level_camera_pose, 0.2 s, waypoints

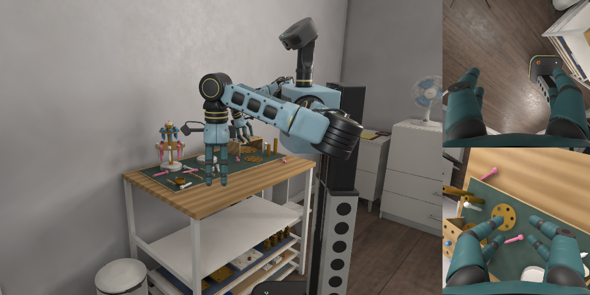R 145 434 1698, 40 91 13, -36 29 -89, 38, tips 19 -27 131, 19 27 131, -19 28 131, -19 -27 131. L -12 290 773, 0 100 0, 1 0 100, 112, tips 19 66 131, 19 -66 131, -19 -66 131, -19 66 131. Base. Camera 606, 0 28 96, 100 0 0
R536608675540591513464529411038t500500500i500500500m500500500r500500500 L497572443500600500501500600112t500500500i500500500m500500500r500500500 B500500500

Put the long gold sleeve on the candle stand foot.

R550612687550579536503540408039t500499500i500501500m500501500r500499500
